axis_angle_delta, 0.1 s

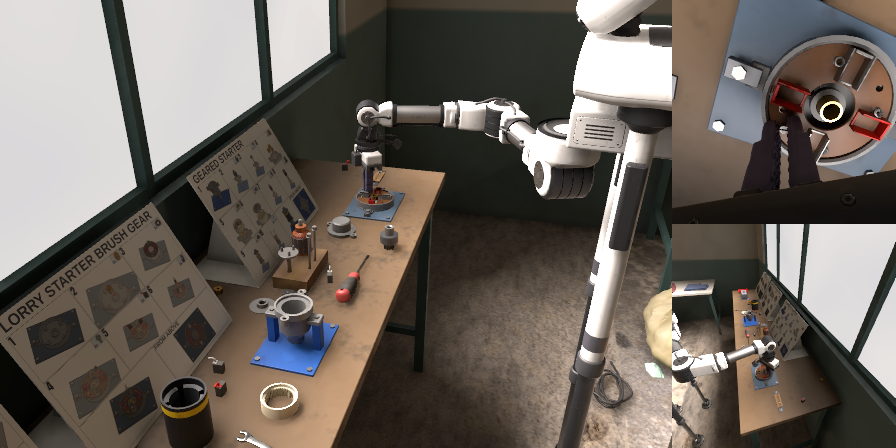R 777 -214 40, 0 0 -100, -65 76 0, 8. Base. Camera 187 1330 793, 36 -81 -47, -92 -40 -3

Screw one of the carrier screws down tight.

position: 0.0 0.0 0.1; rotation: 0.00 0.02 -1.00 2.9; gripper: 0.8
